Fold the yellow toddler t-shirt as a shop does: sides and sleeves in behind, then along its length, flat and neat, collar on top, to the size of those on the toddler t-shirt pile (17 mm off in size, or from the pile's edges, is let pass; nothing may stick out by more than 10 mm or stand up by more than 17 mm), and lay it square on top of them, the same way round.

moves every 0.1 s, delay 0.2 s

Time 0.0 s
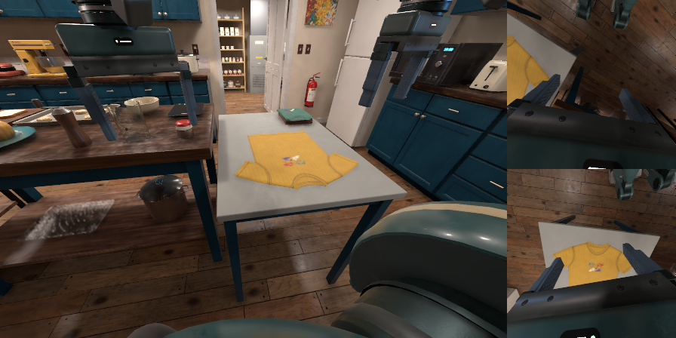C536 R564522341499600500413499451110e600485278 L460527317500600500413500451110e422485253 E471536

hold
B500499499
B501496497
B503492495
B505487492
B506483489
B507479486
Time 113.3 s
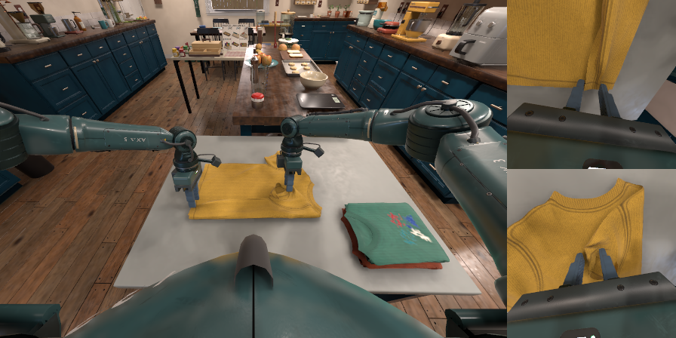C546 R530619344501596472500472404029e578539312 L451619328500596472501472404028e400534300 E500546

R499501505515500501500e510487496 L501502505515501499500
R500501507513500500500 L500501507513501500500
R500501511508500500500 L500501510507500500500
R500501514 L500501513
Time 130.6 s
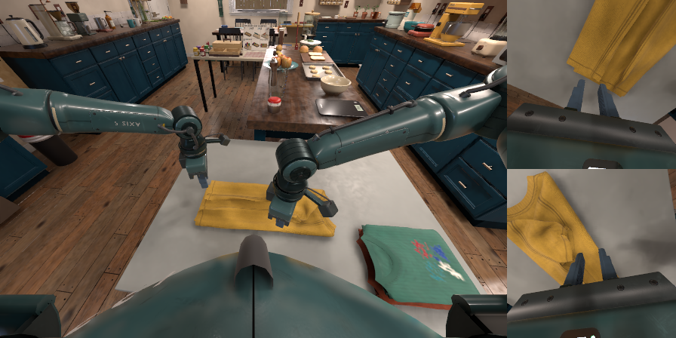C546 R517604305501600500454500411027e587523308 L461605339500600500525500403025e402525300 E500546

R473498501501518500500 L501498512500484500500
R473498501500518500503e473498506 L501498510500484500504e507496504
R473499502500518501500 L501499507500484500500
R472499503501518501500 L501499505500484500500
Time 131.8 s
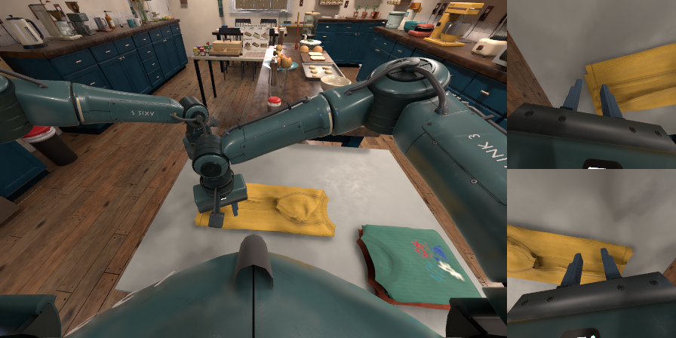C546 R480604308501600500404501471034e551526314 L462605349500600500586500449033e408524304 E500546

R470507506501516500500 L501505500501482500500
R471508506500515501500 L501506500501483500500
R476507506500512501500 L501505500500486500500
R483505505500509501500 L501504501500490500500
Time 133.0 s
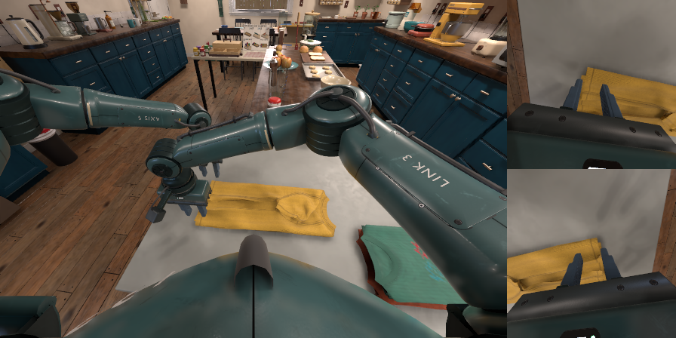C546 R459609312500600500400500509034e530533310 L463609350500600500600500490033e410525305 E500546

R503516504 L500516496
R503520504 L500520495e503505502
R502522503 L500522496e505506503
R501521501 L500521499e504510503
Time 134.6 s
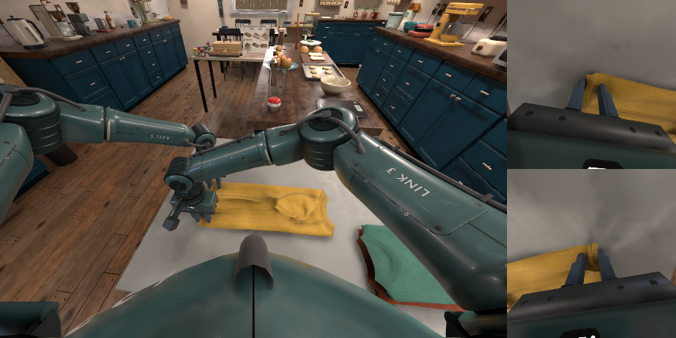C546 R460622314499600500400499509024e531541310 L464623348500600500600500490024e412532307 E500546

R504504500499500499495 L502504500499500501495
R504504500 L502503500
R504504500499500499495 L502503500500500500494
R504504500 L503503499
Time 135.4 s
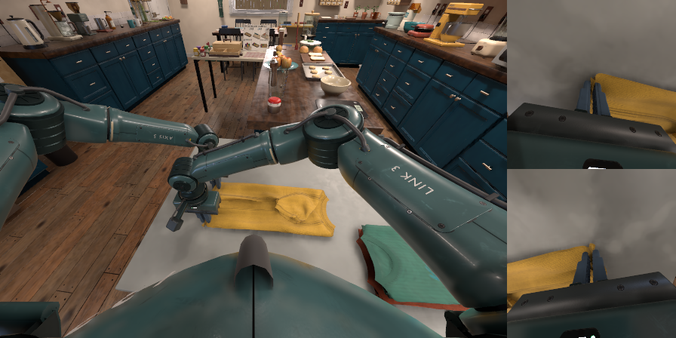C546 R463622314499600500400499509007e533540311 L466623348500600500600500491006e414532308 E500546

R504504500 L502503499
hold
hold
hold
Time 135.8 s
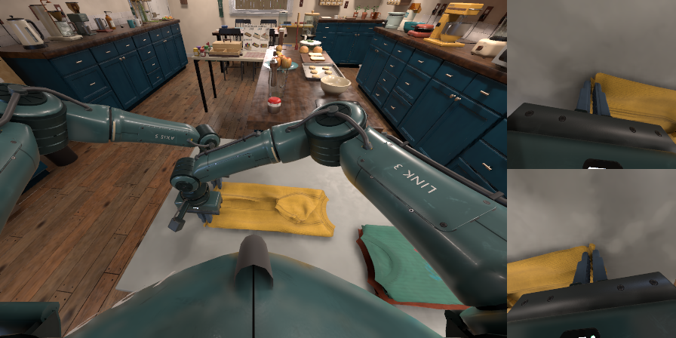C546 R463623314499600500400499509007e533539311 L467623348500600500600500490006e414532308 E500546

R504500500 L502499500
R506494500 L504493500
R508487499 L506486500
R510481499 L509481500
R512480499 L512480499
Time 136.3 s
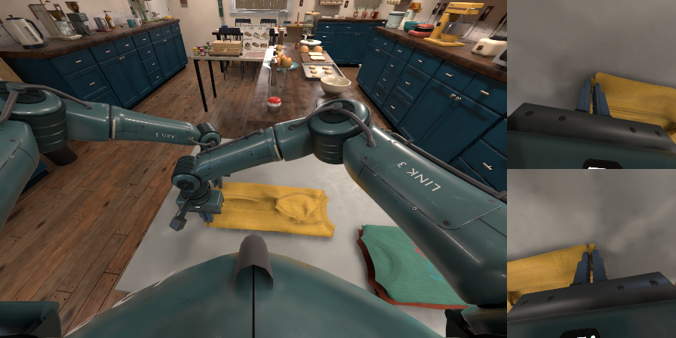C546 R465621313500600500400500509006e534538311 L468621347500600500600500490006e415531308 E500546

R514482499 L514482499
R515483498 L516483499
R516483498 L516483498
R516483498 L516483499
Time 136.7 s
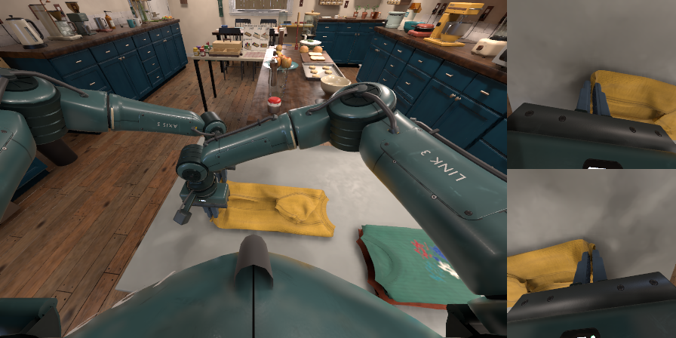C546 R471612313500600500400500509006e541533313 L474612347500600500600500490006e417527308 E500546

R515483498e518486501 L516483499500500501500
R515484498499500501500e517485500 L515483498
R515483499e518486499 L515483498500500501500
R515483499500501501500 L515483498500500502500
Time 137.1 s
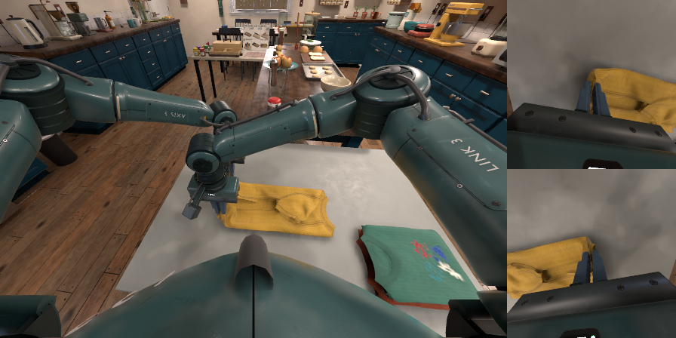C546 R477606312499600500400499509006e548528314 L480606346499600500600501491006e421524309 E500546

R515483499500500502500 L516483499500500502500
R516484498500500502500 L516483499500500502500
R517485498 L516485498500500502500
R517485498500500502500 L517486498501500502500
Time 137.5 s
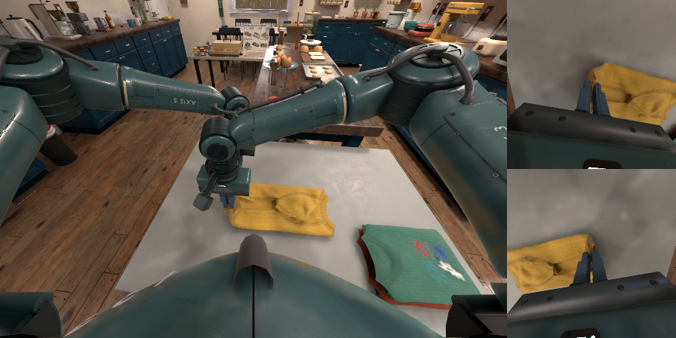C546 R484597312496600500400496509006e557521313 L487597346497600500599503491006e427519310 E500546

R518486498500500503500 L518486499501500502500
R519488498500500503500 L519488498500500503500
R519490498500500504500 L519489498500500504500
R519490498500500504500 L520490498501500504500
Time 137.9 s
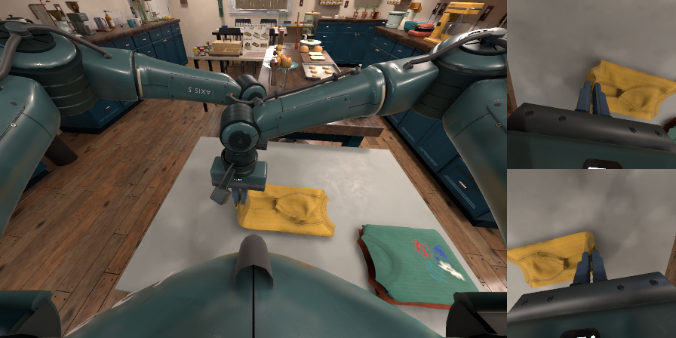C546 R492591311493600500401493509006e567518312 L495590345493600501599507491006e434516310 E500546

R520490498501500504500 L521490498501500504500
R520492498501500504500 L520491498500500504500
R520493498500500503500e527497490 L520493498500500504500
R517495498499500502500e522497491 L516495498501500503500
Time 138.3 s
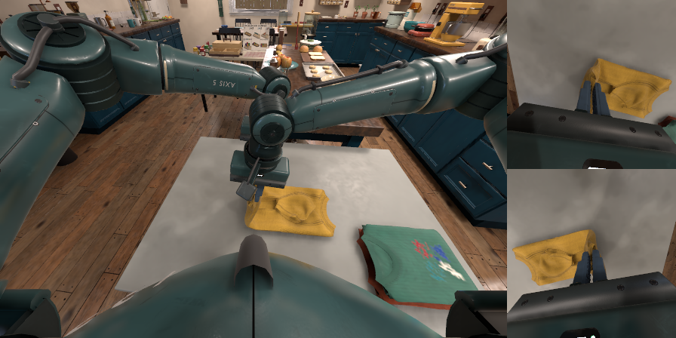C546 R501586310487599502401487509006e580517309 L504586344487599501599513491006e444515310 E500546

R512497498500500502500 L512497499501500502500
R506499499 L506499500
hold
hold
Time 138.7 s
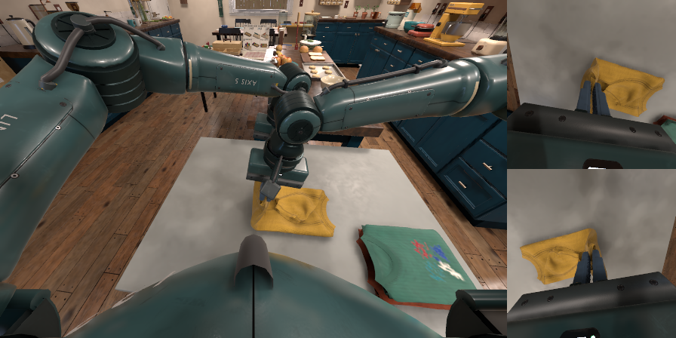C546 R507585309483599502402483509006e589516305 L510584343483599502598517491006e453514310 E500546

hold
R500500500
hold
R499500500 L498500500
R497500500 L496500501 B500498499
R495500501 L495499501 B500496498
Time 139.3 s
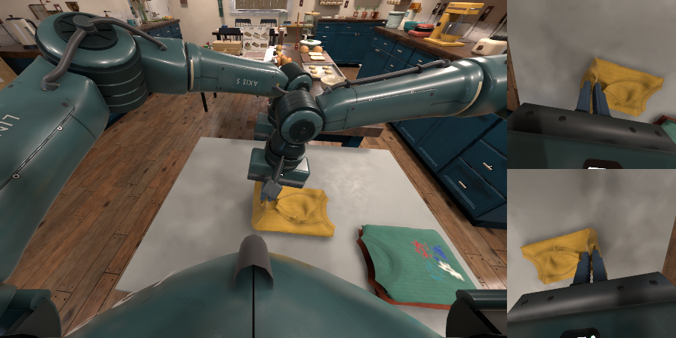C546 R507584309483599502402483509006e590516305 L510584343483599502598517491006e454515309 E500546

R494500501 L494500501 B499495498
R493500500500499500500 L492500500 B499494498
R490500500 L489500500500499501500 B500492497
R489500501 L488500501 B500491497
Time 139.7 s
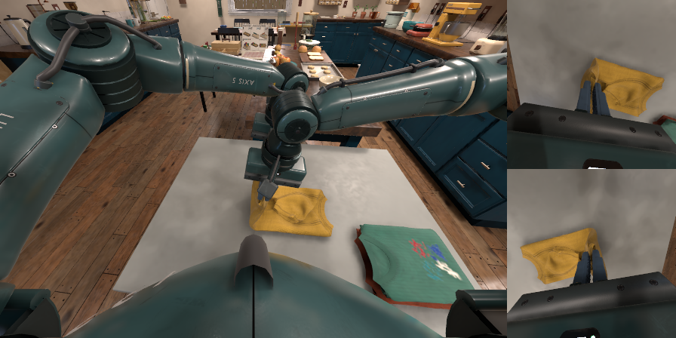C546 R505584310483599502402483509006e588516306 L508584344483599502598517491006e452514309 E500546

R488500501 L487500501 B499489497
R486500500500499501500 L485499500499499500500 B499488496
R484499500 L484499500e486494498 B499488495
R484500501500499500500 L483500501500499500500 B499487495
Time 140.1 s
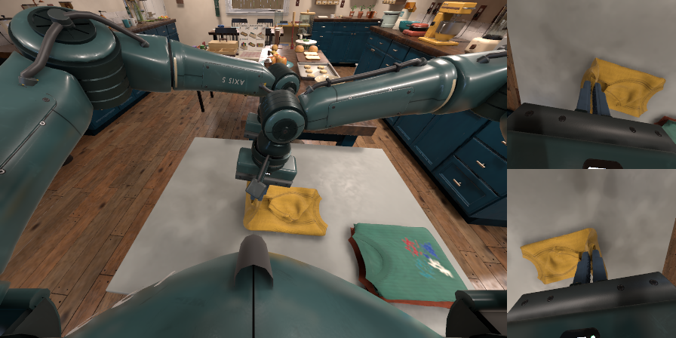C546 R501585310483599501402483508006e583516307 L503585344482598502598518492006e447513309 E500546

R482500501500499500500 L481500501 B499486495
R482500501500498500500 L480500501500499500500 B499485495
R482500501 L480500501500499500500 B499484494
R481500500500499500500e480497503 L479500501500499500500 B499484494
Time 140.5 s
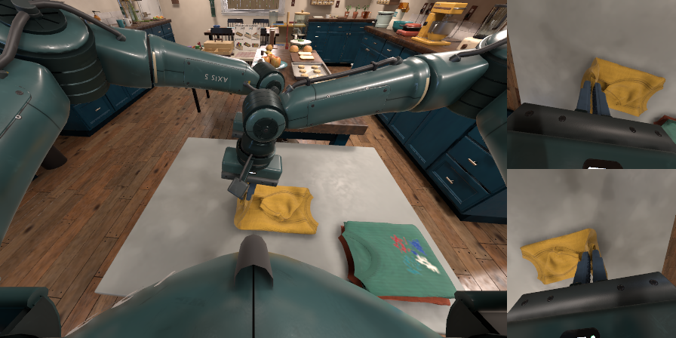C546 R493584310483599501402483507006e577517310 L496584344482598501598518493006e441511309 E500546

R480500500 L479500500500499500500 B499484494
R479500501500499500500 L478500500500498500500 B499484494
R479500500500498500500 L478500500 B499483494
R480500500 L479500500 B499483494
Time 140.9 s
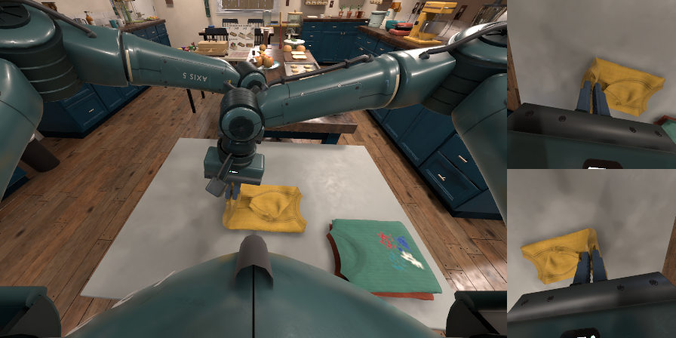C546 R485584310483599501402483505006e568516311 L486584344483598501598517495006e433510308 E500546

R481500500501499501500 L479500500500499501500 B499484494
R481500500 L479500500 B499484494
R480500500500499500500 L479500500500499500500 B499484494
R482500500 L481500500500498500500 B499485495
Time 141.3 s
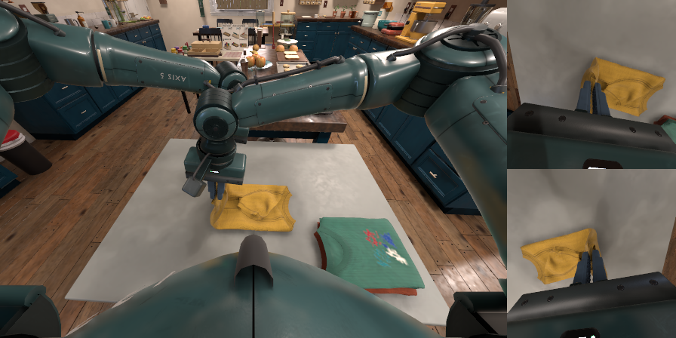C546 R476584310483599500402483503006e559517312 L477584344482598501598518497006e425510306 E500546

R483500500500499500500 L482500500 B499486495
R483500500 L482500499 B499487495
R484500499500499500500 L483500500500499500500 B500487495
R486500499e486499498 L485500500 B500488496
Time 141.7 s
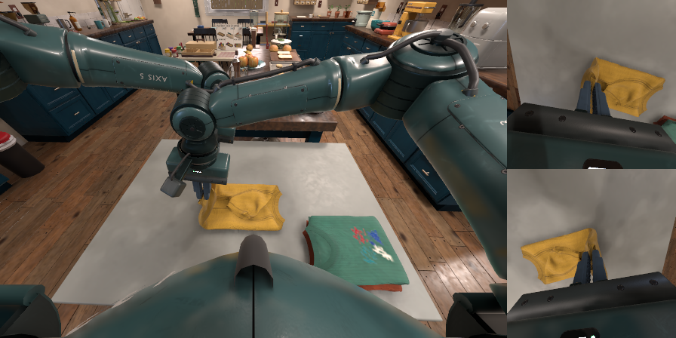C546 R469584310483599500401483502006e552518312 L469584344482598501598518499006e419509304 E500546

R488500500500499501500e488498498 L487500500 B499489496
R489500500 L488500499 B499491497
R490500499500499500500 L489500499500499500500 B499492497
R491500500 L491500500 B500493498
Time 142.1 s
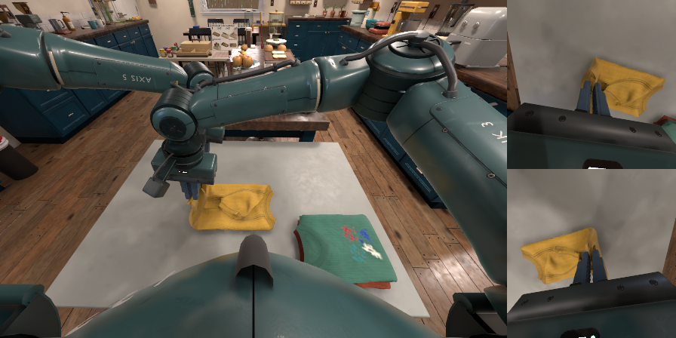C546 R462584310483598500402483500006e545518311 L462584344482598500598518500006e413509301 E500546

R493500500 L493500500 B500495498
R496500500 L495500500 B500496498
R497500500 L496500500
hold
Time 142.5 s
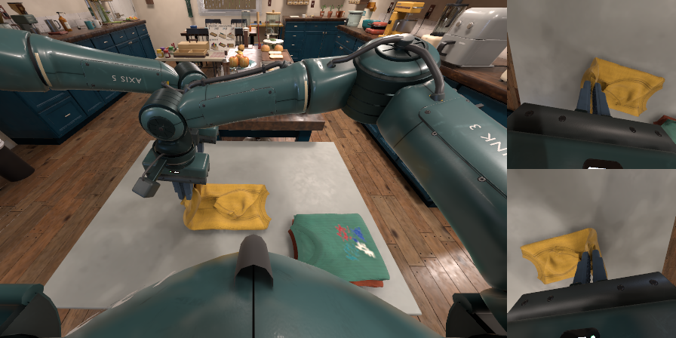C546 R458584309483599499401483499006e541519311 L458584344482598500598518501006e409510300 E500546

hold
hold
hold
R505500500500500501500 L505500500500500501500
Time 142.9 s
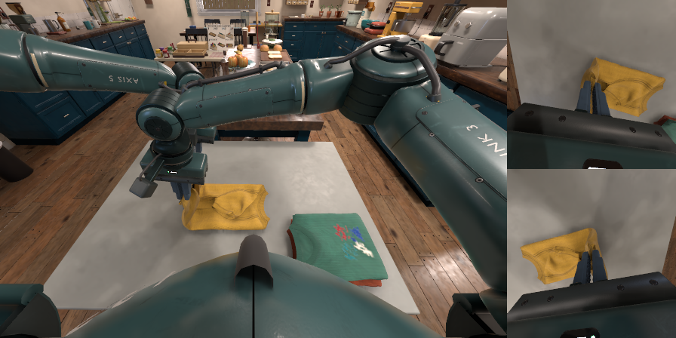C546 R457584309483599499401483499006e541519311 L457584344482598500598518501006e409510300 E500546

R510501500500500503500 L510501500500500503500
R517503500500500504500 L517503500500500504500
R521504500500500505500 L521504500500500505500
R522505499500500506500 L522506500500500506500
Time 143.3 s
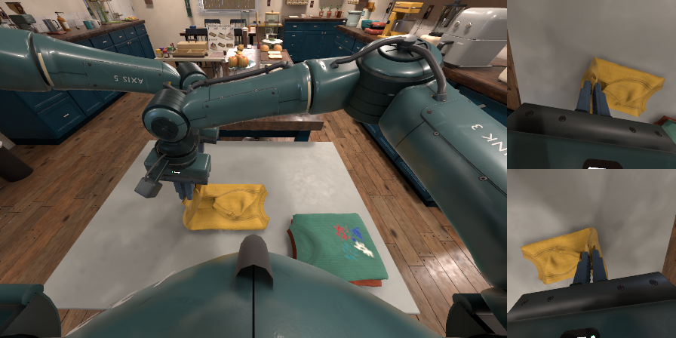C546 R459585309481598500402481499006e544519312 L459584344480598500598520501006e412510301 E500546

R522507499500499506500 L522507500500500506500
R522508500500499506500 L522508500500500506500
R521509500500500505500 L521508500500500506500
R520510500499500505500e529505498 L520510500500500505500
